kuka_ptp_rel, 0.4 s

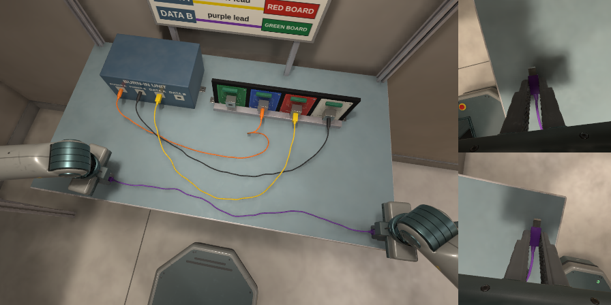R joints 100 80 -113 123 -104 86 -50, 443 -512 37, 1 -20 -98, -100 -6 0, 15. L joints 90 58 -102 130 -103 91 -22, 459 332 33, 2 20 -98, 100 -9 0, 15. Torso joints 690. Base. Camera 364 -97 769, 32 7 -94, 18 -98 -2

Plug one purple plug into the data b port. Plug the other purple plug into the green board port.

R: PTP_REL {A1 2.82, A2 -10.31, A3 0.90, A4 1.49, A5 3.71, A6 0.21, A7 -1.96}
R: GRIP(0.0)
L: PTP_REL {A1 4.19, A2 -4.02, A3 1.34, A4 -3.28, A5 3.08, A6 0.38, A7 -12.82}
L: GRIP(0.0)
